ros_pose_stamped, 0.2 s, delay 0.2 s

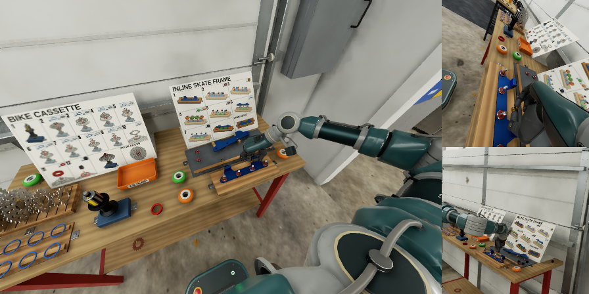R 419 -294 66, 0 0 -100, 44 90 0, 2, tips 18 34 106, 18 57 108, 7 44 65, -10 42 58, -21 41 52. Base. Head -23 48. Camera 124 -36 566, 62 -26 -74, -39 -92 0
pose: {position: {x: 0.4188, y: -0.2944, z: 0.0656}, orientation: {x: -0.224, y: -0.975, z: 0.002, w: 0.001}}
gripper: {position: 0.0016}
thumb: {thumb_x: 0.0175, thumb_y: 0.0341, thumb_z: 0.1063}
index: {index_x: 0.0185, index_y: 0.0569, index_z: 0.1078}
middle: {middle_x: 0.0066, middle_y: 0.0444, middle_z: 0.0646}
ring: {ring_x: -0.0102, ring_y: 0.0417, ring_z: 0.0576}
little: {little_x: -0.0214, little_y: 0.0411, little_z: 0.0523}
base: {forward: 0.0000, left: 0.0000, turn_left: 0.000}
head: {pan: -0.396, tilt: 0.835}

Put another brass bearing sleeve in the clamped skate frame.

pose: {position: {x: 0.4074, y: -0.2984, z: 0.0570}, orientation: {x: -0.231, y: -0.973, z: 0.000, w: 0.005}}
gripper: {position: 0.0001}
thumb: {thumb_x: 0.0178, thumb_y: 0.0379, thumb_z: 0.1048}
index: {index_x: 0.0190, index_y: 0.0530, index_z: 0.1059}
middle: {middle_x: 0.0066, middle_y: 0.0445, middle_z: 0.0646}
ring: {ring_x: -0.0099, ring_y: 0.0416, ring_z: 0.0577}
little: {little_x: -0.0209, little_y: 0.0407, little_z: 0.0526}
base: {forward: 0.0002, left: 0.0001, turn_left: 0.000}
head: {pan: -0.394, tilt: 0.835}
